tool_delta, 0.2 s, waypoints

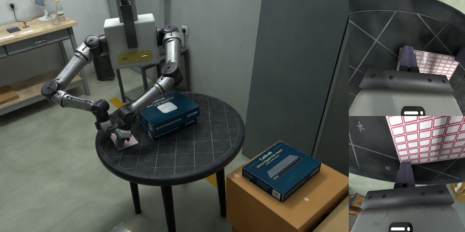R -464 971 1371, 0 100 0, 49 0 -87, 0. L -379 965 1258, -37 91 -21, -49 0 87, 0. Base. Camera 1724, -5 54 84, 100 9 0

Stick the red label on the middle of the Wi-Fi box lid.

R501499498500500500500 L495501506500500500501 B500500500
